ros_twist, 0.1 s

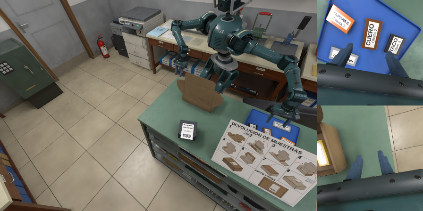R 490 81 991, 30 17 -94, 52 -86 1, 36. L 151 762 959, 15 13 -98, 70 -71 2, 78. Base. Camera 936 984 1786, -16 -62 -76, -93 36 -10

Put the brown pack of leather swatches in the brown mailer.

right_twist: {linear: {x: 0.000, y: 0.000, z: 0.000}, angular: {x: 0.00, y: 0.00, z: 0.00}}
right_gripper: {position: 0.036}
left_twist: {linear: {x: 0.037, y: 0.027, z: -0.085}, angular: {x: 0.01, y: 0.04, z: 0.04}}
left_gripper: {position: 0.078}
cmd_vel: {linear: {x: 0.000, y: 0.000}, angular: {z: 0.00}}
